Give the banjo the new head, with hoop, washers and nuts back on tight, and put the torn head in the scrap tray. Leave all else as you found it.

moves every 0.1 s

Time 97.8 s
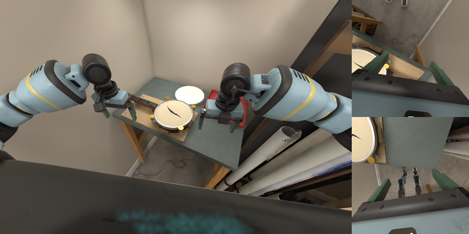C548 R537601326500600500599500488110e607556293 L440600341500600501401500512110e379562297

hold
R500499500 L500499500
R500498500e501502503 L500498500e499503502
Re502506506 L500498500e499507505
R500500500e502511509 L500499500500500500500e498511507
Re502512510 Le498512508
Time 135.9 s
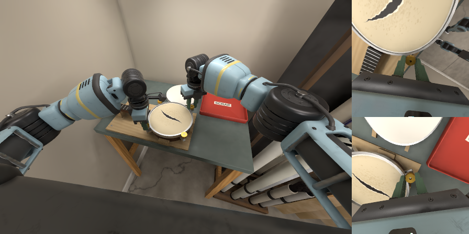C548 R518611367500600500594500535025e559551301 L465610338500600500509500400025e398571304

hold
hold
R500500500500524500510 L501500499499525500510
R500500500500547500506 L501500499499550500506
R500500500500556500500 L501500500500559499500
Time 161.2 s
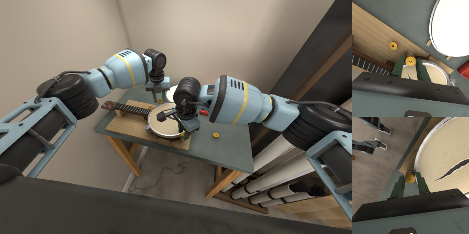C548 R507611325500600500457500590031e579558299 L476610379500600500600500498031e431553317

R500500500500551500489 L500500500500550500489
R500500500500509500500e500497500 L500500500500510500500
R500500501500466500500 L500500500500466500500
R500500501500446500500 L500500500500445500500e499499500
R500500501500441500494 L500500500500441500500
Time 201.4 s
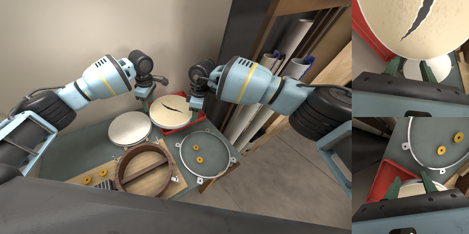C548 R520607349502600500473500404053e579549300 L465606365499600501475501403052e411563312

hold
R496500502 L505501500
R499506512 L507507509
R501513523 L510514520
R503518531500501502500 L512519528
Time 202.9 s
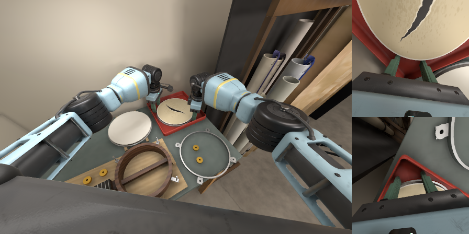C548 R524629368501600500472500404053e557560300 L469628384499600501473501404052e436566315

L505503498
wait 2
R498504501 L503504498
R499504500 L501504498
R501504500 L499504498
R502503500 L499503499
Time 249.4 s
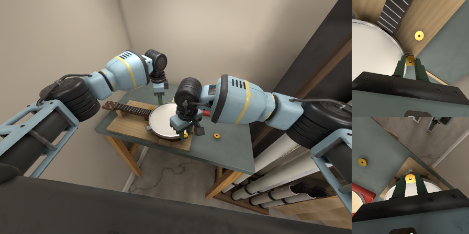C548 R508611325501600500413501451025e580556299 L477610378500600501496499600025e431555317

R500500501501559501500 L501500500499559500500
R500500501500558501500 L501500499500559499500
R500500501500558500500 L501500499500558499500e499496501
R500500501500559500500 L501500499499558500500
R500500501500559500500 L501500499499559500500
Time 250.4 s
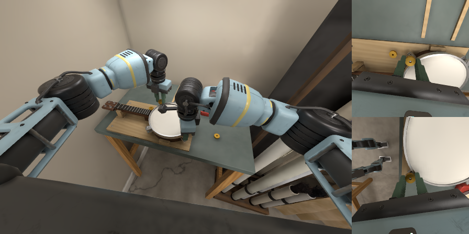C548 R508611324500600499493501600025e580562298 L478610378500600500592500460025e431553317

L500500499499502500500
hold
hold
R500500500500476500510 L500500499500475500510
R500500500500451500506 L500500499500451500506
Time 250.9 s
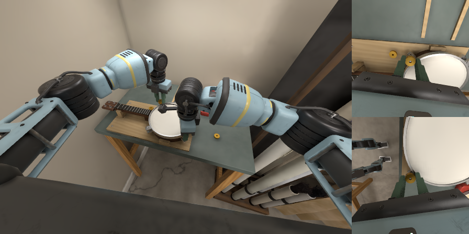C548 R508611325500600499484501599035e580561298 L478610378500600500595500468027e431554317

R500500500500442500500 L500500499500442500500
R500500500500442500500 L500500500500441500500e500500500
R500499500501442500500 L500500501500441501500
R500500500501441500500 L500500501500442501500
R500500500500441500500 L500501500500442500500
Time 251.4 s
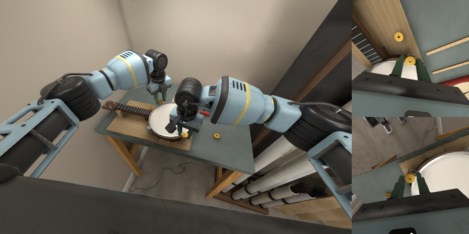C548 R508611325500600500405500531031e580558298 L478610378500600500572500570031e432555317

R500499500500442500500 L500500500501441500500e498500500
R500500500500442500500 L499500500500441501500
R500500500500442500500 L500499500500442501500
R500500500500442500500 L500500500500442500500
R500500500501441500500 L500500500500442500500e498501500
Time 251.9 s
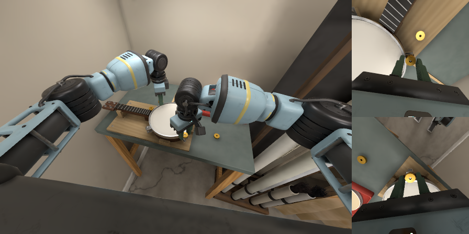C548 R508611325500600500429500430031e580556299 L478610378500600500470500595031e431556317

R500500500500441500500 L499500500500441501500
R500500500500442500500 L500500500500441501500
R500499501500442500500 L501500500500442500500
R500500500500442500500 L500501500500442500500e500500500
R500500500500442500500 L500500500501442501500
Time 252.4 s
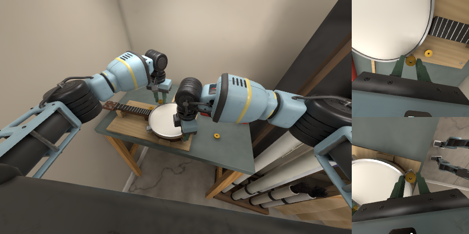C548 R508611325500600500520500402031e581554299 L478610378500600500404500527031e432557317

R500500500501441500500 L500499500501441501500
R500500500501441500500 L500500499500441500500
R500500500500442500500e500493501 L500500500500442500500
R500500500500442499500 L500500500500442500500e501501500
R500500500500442499500 L500500500500442500500
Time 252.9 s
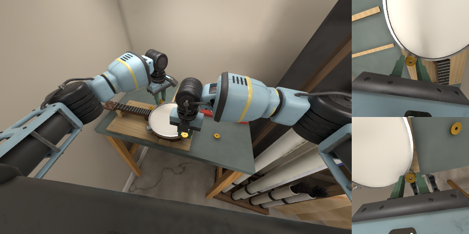C548 R508611325500600500599500484031e581551299 L478610378500600500440500420031e432558316

R500499500500441500500 L500500500501441500500
R500501500500441500500 L500501500500441501500
R500500500500442500500 L500499500500442501500e501500500
R500500500500450500489 L501500500500450500489
R500500500500490500500 L500500500500490500500
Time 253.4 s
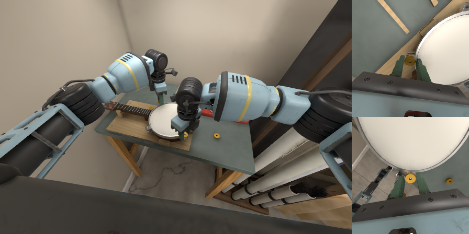C548 R508611325499600500562501578026e581550299 L477610378500600500541500409026e433559316

R500500500500534500500 L500501499500534500500
R500500500500555500500 L500501499500555500500
R500500500500559500495 L500501500500559500495e498495501
R500500500500558500500 L500501500499559500500
R499500500500558500500 L500501500499558499500
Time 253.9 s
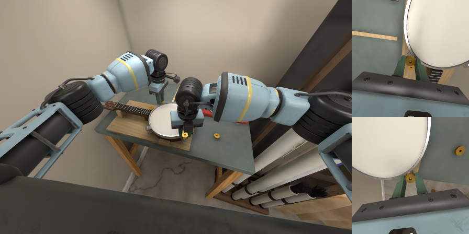C548 R508611325500600500600500501025e581551299 L478610378499600500455500411025e432558316

R499500500500559500500 L500501500500558499500
R499500500500559501500 L500501500500558499500
R499500500500558501500 L500501500500559500500e499495500
R499500500500558501500 L500501500500559500500
R499500500500559501500 L500501500500559500500
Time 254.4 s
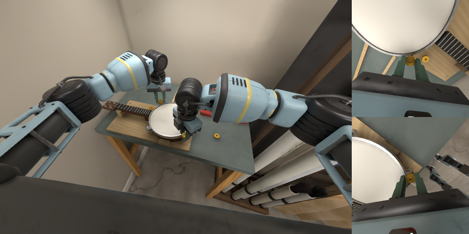C548 R508611325500600500546500411025e581553299 L477610378500600501400500500025e431557317

R499500500500559501500e500501500 L500501501499558500500
R499500500500558501500 L501501501499558499500
R499500500500558501500 L501501500500559499500
R499500501500559501500 L501501500500559499500e498496501
R499500501500559500500 L501501500500559499500
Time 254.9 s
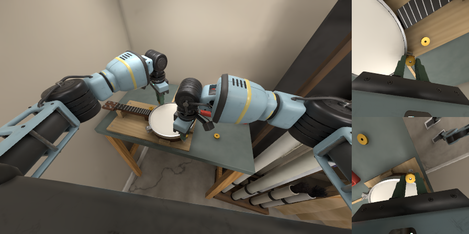C548 R508611325501600500442500419025e581555299 L477610378500600500455500589025e431556317

R499500501500558500500 L501501500500558499500
R499500501500558500500 L501501500499558500500
R499500501500559501500 L501501500499559500500
R500500501501559500500 L501500499499559500500e501496500
R500500501501558500500 L501500499499558499500
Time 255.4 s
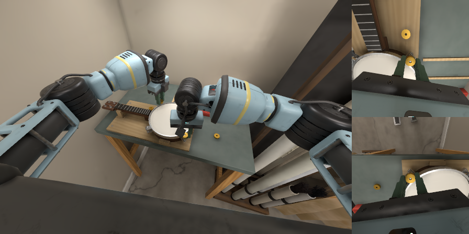C548 R508611324501600500401501515025e580557299 L477610378500600500559500581025e431555317

R500500501500558500500 L501500499499559499500
R500500501500559500500 L501500499499559500500
R500500501500559500500e500503499 L501500499500558500500
R500500501500558500500 L501500499499558499500
R500500501500555500500 L500500499499555499500e500496501
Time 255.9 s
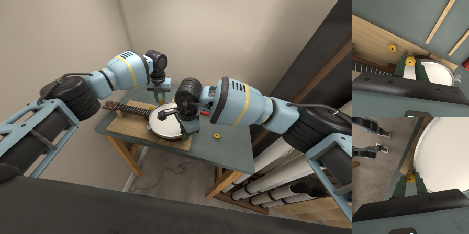C548 R508612325500600499468501595025e580560298 L478610379500600500599500484025e432555317

R500500500500534500500 L500500499499534500500
R500500500500512500500 L500500499500512500500
hold
hold
R500500500500476500510 L500500499500475500510
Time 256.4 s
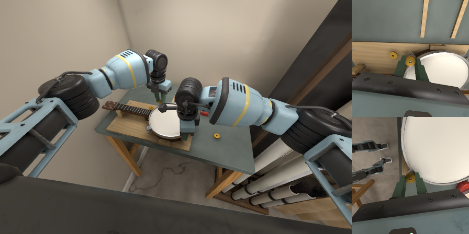C548 R507611325500600499498501600025e580561298 L478610378500600500589500455025e431553317

R501500500500451500507 L500500499500451500506
R500500500500442500500 L500500499500442500500
R500500500501441500500 L500500500500441500500e500500500
R500500500501441500500 L500500501500441500500
R500500500500442500500 L500499501500441501500
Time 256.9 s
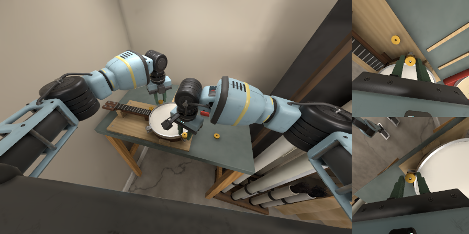C548 R508612325500600500420500560032e580558298 L478611378501600500590499543031e431555317

R500500500500442500500 L500500500500442501500
R500499500500441500500 L500499500500442500500e499500500
R500499500500441500500 L499500500500441500500
R500500500500442500500 L500500500500441501500
R500500500500442500500 L500500500500442501500
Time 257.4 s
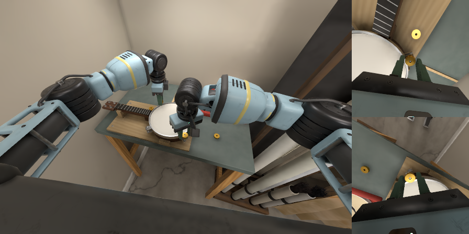C548 R508611325500600500415500447032e581556299 L478610379500600500492500600031e432556317

R500500501500442500500 L500499500500442500500e498500500
R500500501500442500500 L500500500501442500500
R500500500500441500500 L500500500500442501500
R500500500501441500500 L500500500500441500500
R500500500501442500500 L500500500500441500500e499500500
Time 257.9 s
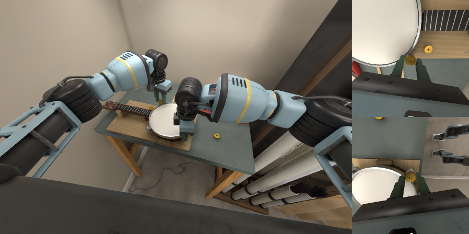C548 R508611325500600500510500400032e581554299 L478610378500600500407500538031e432557317

R500500500500442500500 L500500500500442500500
R500500500500441500500 L500500500500442501500
R500500500500442500500 L500500500500442501500
R500500500500442499500 L500500500501441500500e500501500
R500500500500441499500 L500500499501441500500
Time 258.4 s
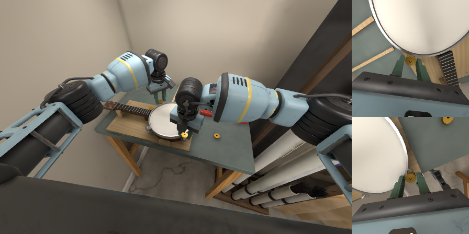C548 R508611325500600500593500463032e581552299 L478610378500600500424500435031e432558316

R500500500500441500500 L500500499500442500500
R500501500500442500500 L500501500500442500500
R500500500500442500500 L501500501500441500500e501501500
R500499500500441500500 L500500500500442501500
R500499500500449500489 L500500500500450501489
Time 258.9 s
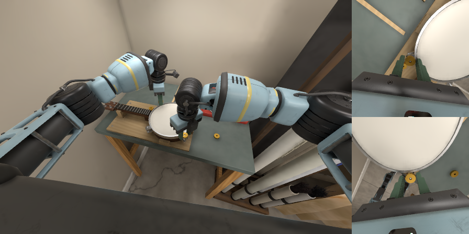C548 R508611325499600500575501567032e581551299 L477610378500600500524500403031e433559316

R500500500500490500500 L500500500500490500500
R500501500500534500500 L500501499500534500500
R500501500500555500500e500499500 L500501499500555499500
R500501500500559500500 L500501500499559499500
R500501500500559500494 L500501500499559500500e499495501
